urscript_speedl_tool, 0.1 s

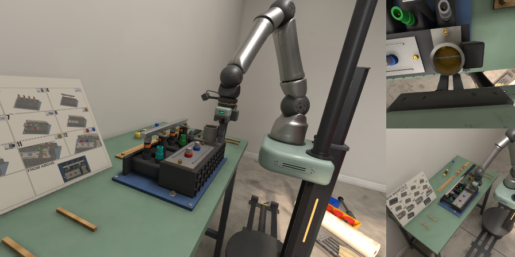R 129 204 669, 0 100 0, 42 0 91, 9. Base. Camera 311, 3 26 97, 99 -12 0

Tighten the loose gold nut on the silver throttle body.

speedl(in_tool([0.002, -0.003, 0.005, 0.00, -0.01, 1.77]), a=5)
rq_move(255)
set_base([0.000, 0.000, 0.00])
